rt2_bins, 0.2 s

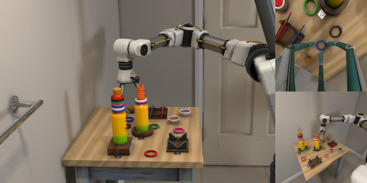R 671 -140 35, -1 0 -100, 97 26 -1, 49, tips 0 -32 199, 26 15 199, -26 15 199. Camera 337 1419 636, 17 -94 -30, -98 -17 -5

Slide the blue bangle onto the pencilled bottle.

0 129 129 118 128 128 128 174 128 128 128 128 128 128 127 128 128
